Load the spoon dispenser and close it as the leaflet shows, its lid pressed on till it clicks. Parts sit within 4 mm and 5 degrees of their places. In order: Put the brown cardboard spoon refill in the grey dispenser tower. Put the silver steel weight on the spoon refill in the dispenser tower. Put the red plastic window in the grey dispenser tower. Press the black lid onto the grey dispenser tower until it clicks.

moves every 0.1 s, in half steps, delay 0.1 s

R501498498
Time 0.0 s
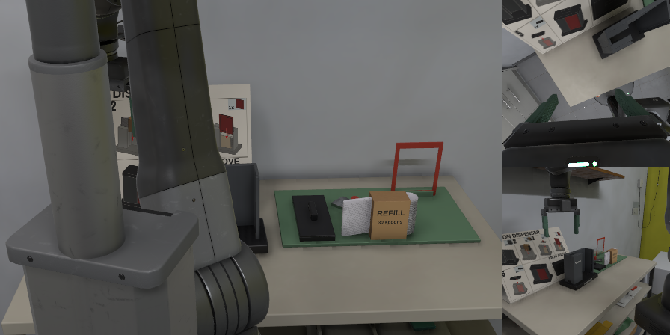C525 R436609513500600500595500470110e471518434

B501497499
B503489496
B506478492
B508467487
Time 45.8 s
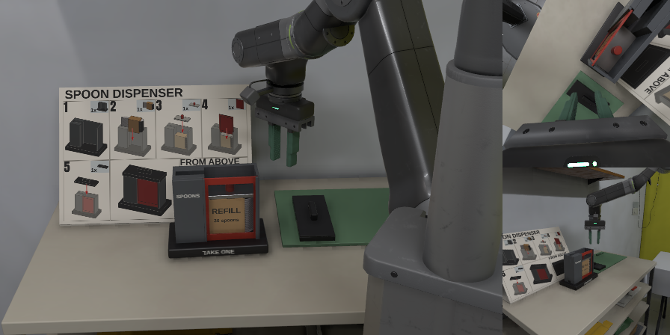C525 R516636537499600500425500566032e538535456

R548556536500446500500
R544560538500448500500
R538562538501448498500
R533564539503448500500
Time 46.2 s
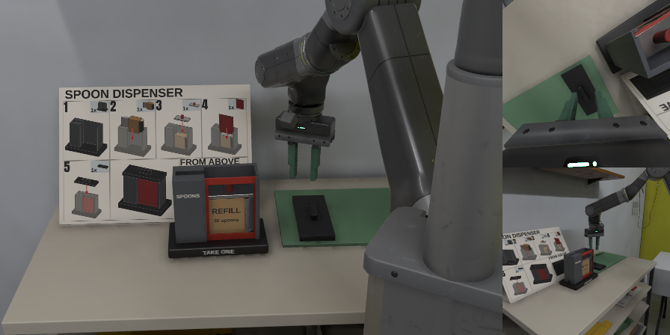C525 R527650545500600499405500531032e540541466

R527564533502452501500
R521560528500462500500
R513548519500478500500
R506532508502490501500
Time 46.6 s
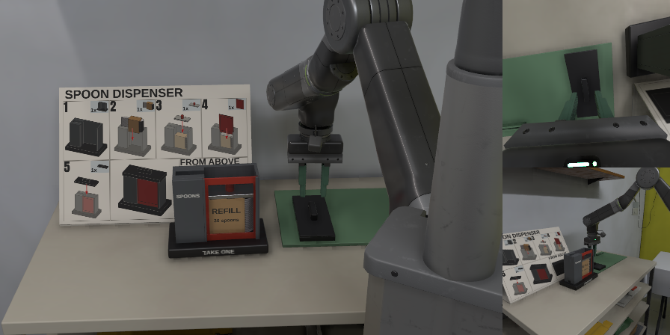C525 R532664553500600499400500499032e541551477

R503514500503498500500
hold
hold
hold
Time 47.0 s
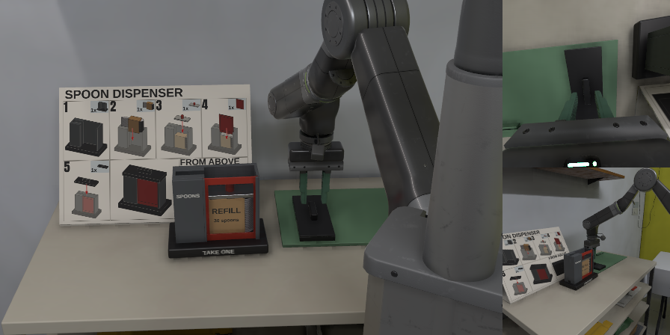C525 R532667554500600500400500497032e540553479

hold
hold
hold
R500498497
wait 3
R500512497
R500528497
R498530499
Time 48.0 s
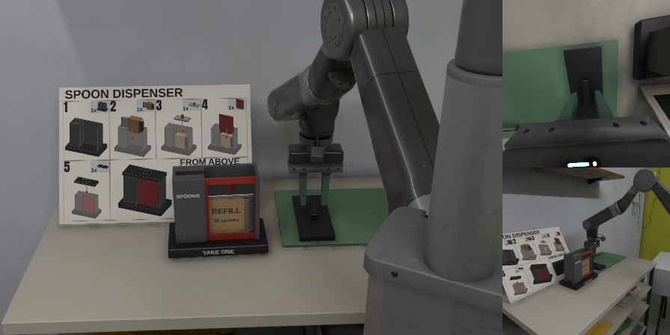C525 R532669553500600500400500497032e540554479

R500522497
R500512497
R501502498
hold
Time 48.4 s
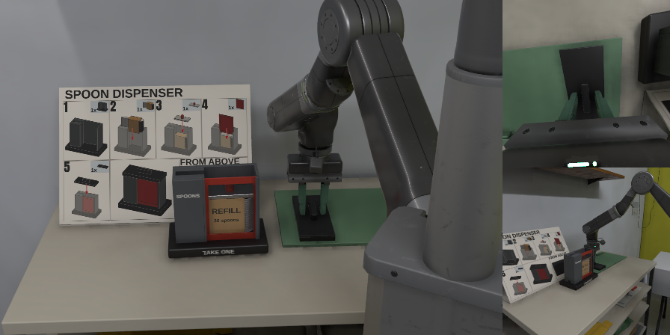C525 R532674554500600500400500497032e539557481

R501496498500500500468
hold
hold
hold
hold
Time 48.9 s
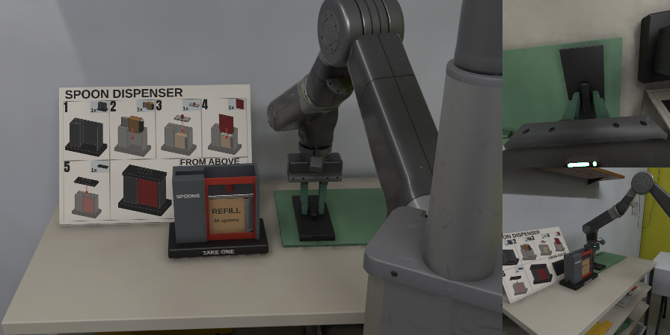C525 R532674554500600500400500497015e539557482

hold
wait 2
R500474497
R500452497
R501450496
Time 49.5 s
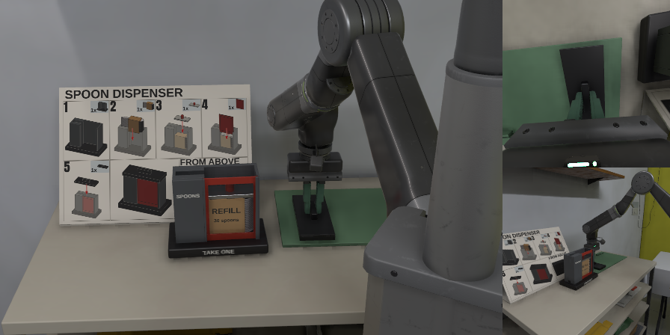C525 R532673554500600500400500497013e540556481

R501462498
R501478498
hold
hold
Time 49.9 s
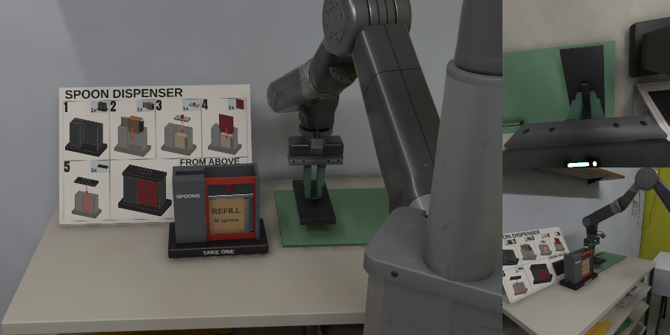C525 R532664554500600500400500497013e541552478

hold
R503480481500506500500
R503462463500514500500
R501446443502530501500
R499440428500544500500
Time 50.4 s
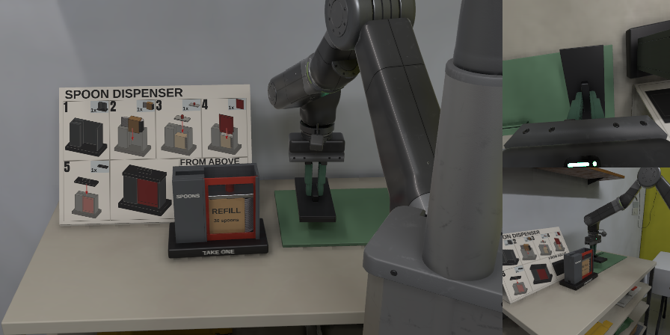C525 R532661551500600500400500500013e541548474

R492436420500552500500
R484438418500556500500
R474440417497556500500
R463440421497556500500
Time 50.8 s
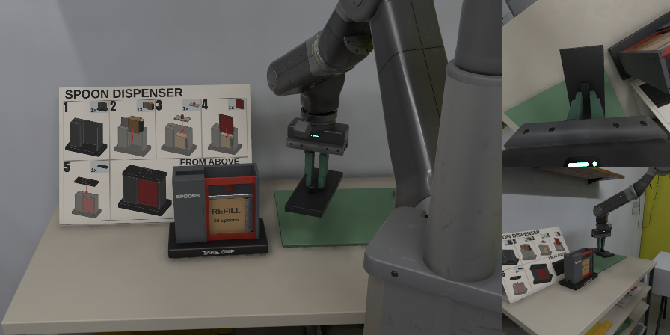C525 R530647533500600501408499540013e544534458

R452444427498556499500
R438448434500556500500
R425456446499558502500
R415464458499558502500
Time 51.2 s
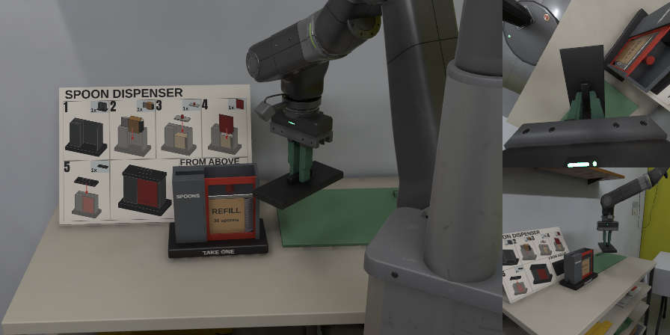C525 R520635517500600501433500575013e543526442

R406474475499556502500
R403484488499554502500
R405492500500550500500
R413498509500542500500
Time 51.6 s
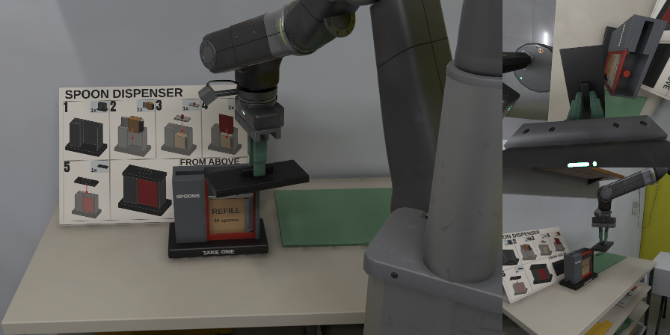C525 R499629511500600500471500596013e537526438

R437502512499524502500
R462502510500508503500
R483500504
hold
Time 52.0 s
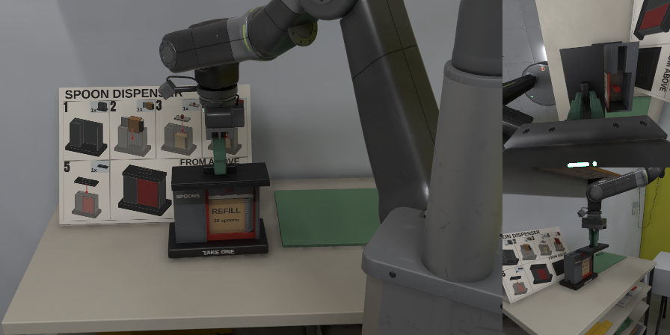C525 R484629513500600500491500600013e529531442

R501500498500500500500
hold
R502498504
R499498523501500498500
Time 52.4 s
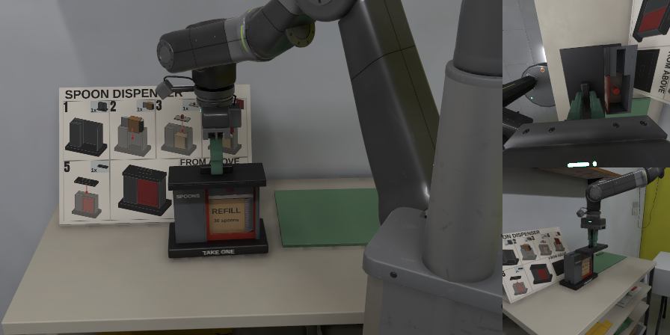C525 R484629514500600500491500600013e528531442

R496500544504500498500
R493504563506500500500
R494508569507500498500
R496516557
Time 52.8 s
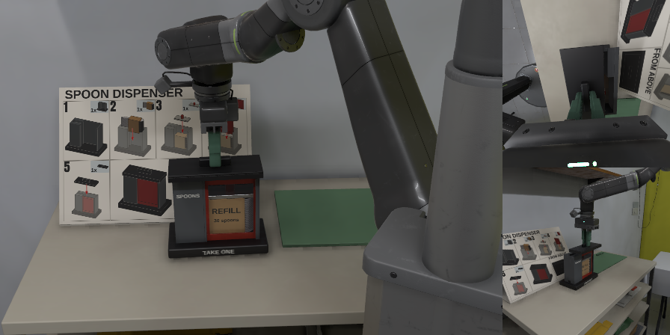C525 R482630525501600503491497600013e525535448

R496522539503500500500
R499516520504500501500
R500510506
R504504501
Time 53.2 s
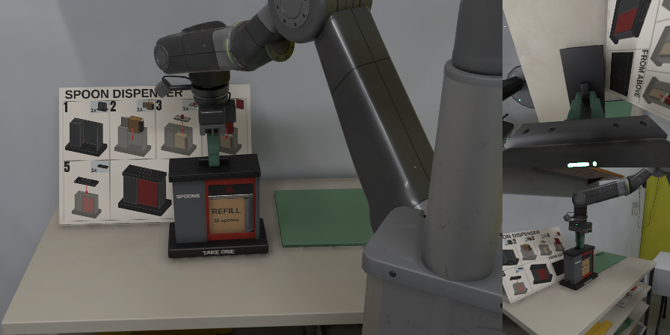C525 R481634532501600505491495599013e522540454

R507502504
R506500502496500502500
R503502500493500502500
R503506500493500502500
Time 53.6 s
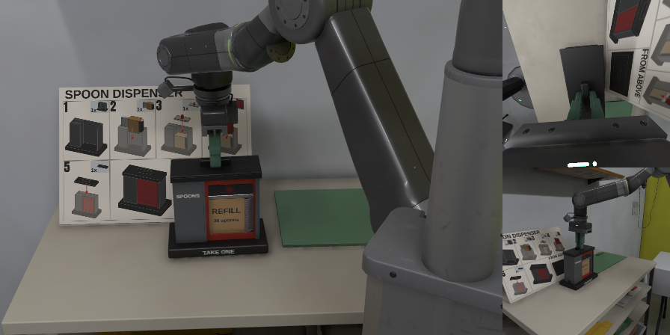C525 R482635533500600503491497600013e522541455

R501508498494500500500
R501508498
R501506496
R501502496
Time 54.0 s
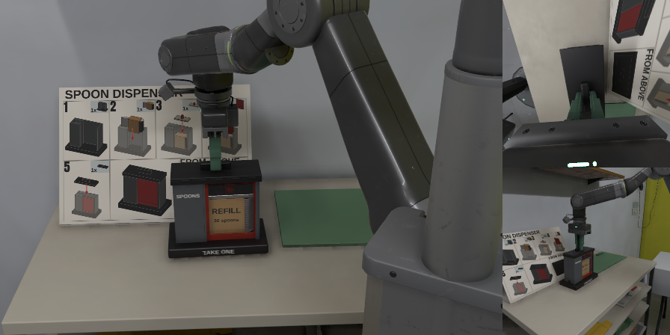C525 R482637533500600500491500600013e522543457

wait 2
R503506497
R503512497
R503518497
R501522498
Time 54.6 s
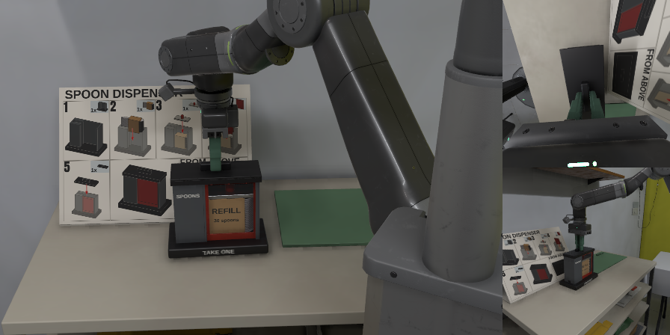C525 R482637533500600500491500600013e522543457

hold
hold
R503510497
R503500497
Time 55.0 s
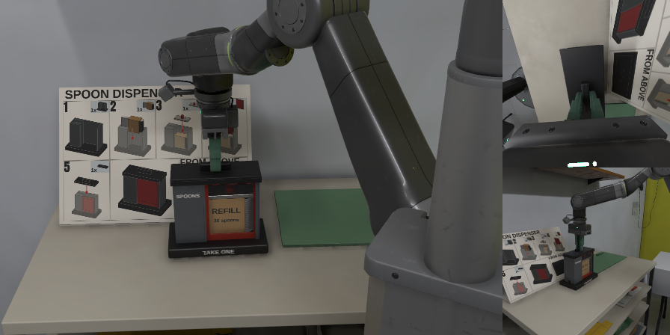C525 R482637533500600501491499600013e521543457

R503496497
R503494497
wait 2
R503494497500500500532
hold
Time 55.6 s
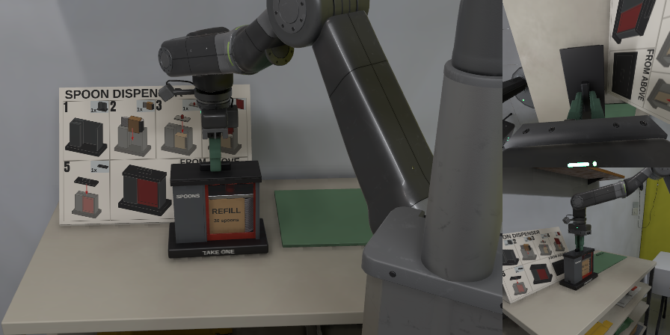C525 R482637533500600500491500600013e522543457

hold
hold
hold
hold
hold
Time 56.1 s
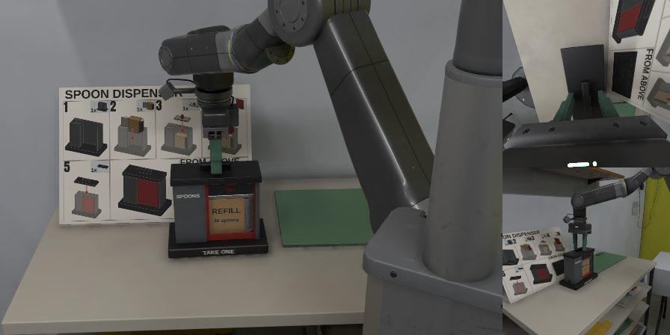C525 R482636533500600501491499600045e522542457

hold
R501488496
R501466493
R503444484
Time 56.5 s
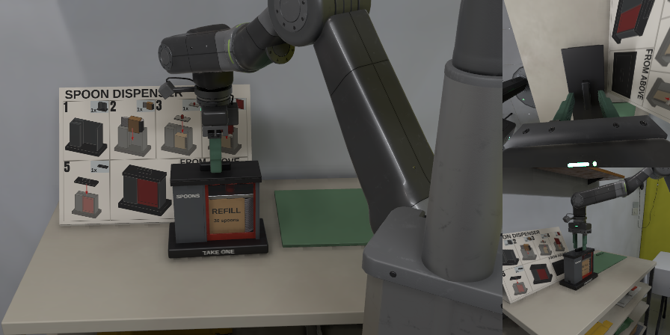C525 R482636533500600500491500600045e522542457

R503428469
R506426450
R508440433
R506460434
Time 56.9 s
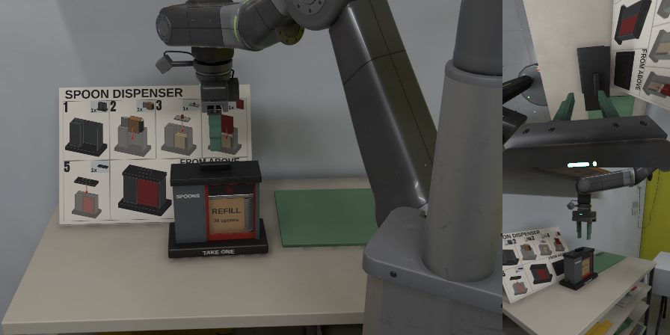C525 R482622527500600501491499600045e526535449

R505478451
R502490473
R502496489
hold
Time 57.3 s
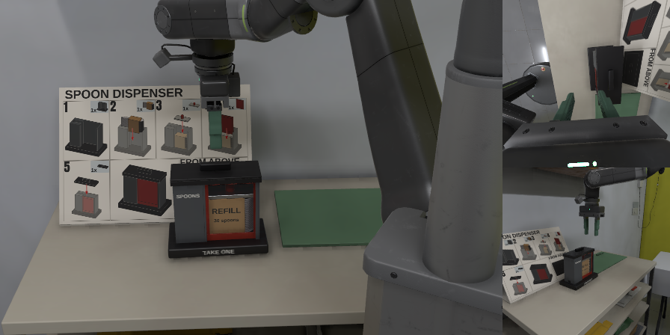C525 R483616516500600501491499600045e530529440

hold
hold
hold
R503500500
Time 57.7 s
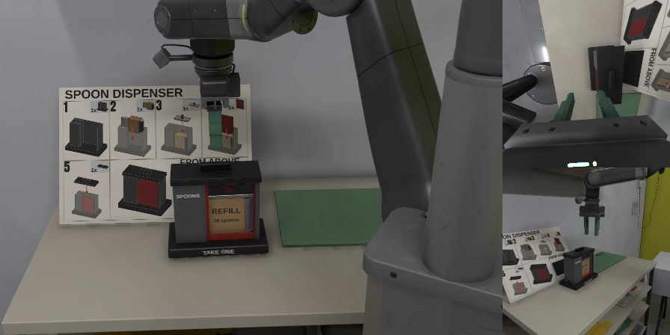C525 R483616516500600500491500600045e530529440

hold
R503500500
hold
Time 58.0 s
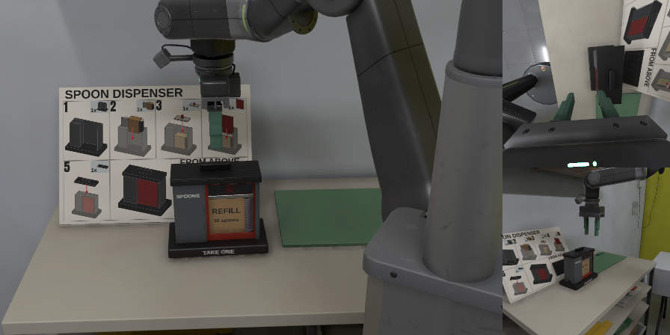C525 R483616516500600500491500600045e530529440

hold
hold
hold
hold
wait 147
done
